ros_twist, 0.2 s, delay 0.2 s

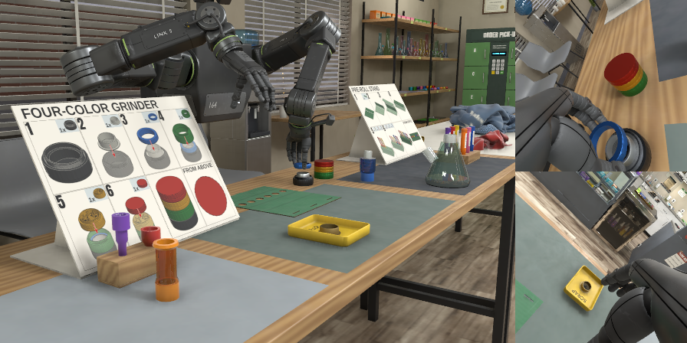R 456 -341 247, 0 0 -100, 100 0 0, 81, tips 13 -10 103, 18 89 104, 3 89 105, -11 90 102, -24 88 86. L 376 27 60, 1 0 -100, 56 -83 1, 44, tips 13 -11 104, 18 -67 105, 3 -68 106, -11 -61 102, -23 -63 92. Base. Camera 1129 -1309 319, -55 81 -18, 83 56 0

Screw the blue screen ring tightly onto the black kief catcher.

right_twist: {linear: {x: 0.000, y: 0.000, z: 0.000}, angular: {x: 0.00, y: 0.00, z: 0.00}}
right_gripper: {position: 0.081}
right_thumb: {thumb_x: 0.000, thumb_y: 0.000, thumb_z: 0.000}
right_index: {index_x: 0.000, index_y: 0.000, index_z: 0.000}
right_middle: {middle_x: 0.000, middle_y: 0.000, middle_z: 0.000}
right_ring: {ring_x: 0.000, ring_y: 0.000, ring_z: 0.000}
right_little: {little_x: 0.000, little_y: 0.000, little_z: 0.000}
left_twist: {linear: {x: 0.000, y: -0.002, z: -0.001}, angular: {x: 0.00, y: 0.01, z: 2.14}}
left_gripper: {position: 0.029}
left_thumb: {thumb_x: 0.000, thumb_y: 0.000, thumb_z: 0.000}
left_index: {index_x: 0.000, index_y: 0.000, index_z: 0.000}
left_middle: {middle_x: 0.000, middle_y: 0.000, middle_z: 0.000}
left_ring: {ring_x: 0.000, ring_y: 0.000, ring_z: 0.000}
left_little: {little_x: 0.000, little_y: 0.000, little_z: 0.000}
cmd_vel: {linear: {x: 0.000, y: 0.000}, angular: {z: 0.00}}
